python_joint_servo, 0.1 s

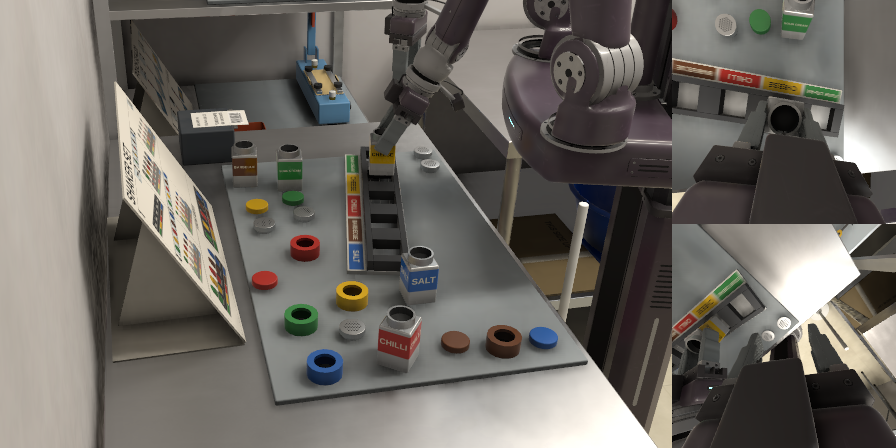R joints 16 8 25 124 0 23 3, 324 -263 185, 0 0 -100, -32 -95 0, 66. L joints -55 10 66 78 -67 26 119, 364 -86 112, 47 3 -88, 6 -100 0, 47. Torso joints 749. Base. Camera 377 1403 796, 4 -86 -51, -100 -6 2
right.servo_j([0.272, 0.139, 0.433, 2.172, 0.004, 0.402, 0.055])
right.gripper.move(0.066)
left.servo_j([-0.956, 0.171, 1.149, 1.353, -1.163, 0.450, 2.082])
left.gripper.move(0.047)
torso.move(0.749)
base.move(0.000, 0.000, 0.000)

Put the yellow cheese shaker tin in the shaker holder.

left.servo_j([-0.949, 0.170, 1.162, 1.347, -1.175, 0.446, 2.089])
left.gripper.move(0.038)
